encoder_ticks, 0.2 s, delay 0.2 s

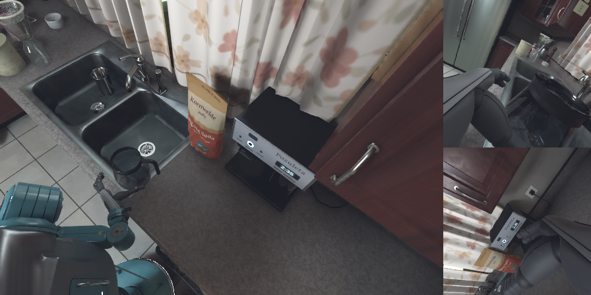R joints 73 35 -32 106 -79 64 -82, 443 -38 1412, -33 94 0, 85 30 -43, 96, tips 15 -12 123, 21 106 124, 4 106 125. L joints -34 -1 -6 135 -80 -114 166, 125 424 1007, 32 88 -34, 94 -34 0, 96, tips 15 33 110, 22 -127 110, 4 -127 111. Torso joints 409. Camera 401 65 1842, 10 49 -86, 99 -9 7
2874,2452,1682,3254,1146,2775,1114,96,15,-12,123,21,106,124,4,106,125,1658,2037,1976,3583,1133,755,3941,96,15,33,110,22,-127,110,4,-127,111,409

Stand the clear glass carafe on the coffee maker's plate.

2873,2452,1682,3254,1146,2774,1113,96,15,-12,123,21,106,124,4,106,125,1693,2039,2064,3553,1189,814,3921,96,15,32,111,22,-125,112,4,-125,113,409
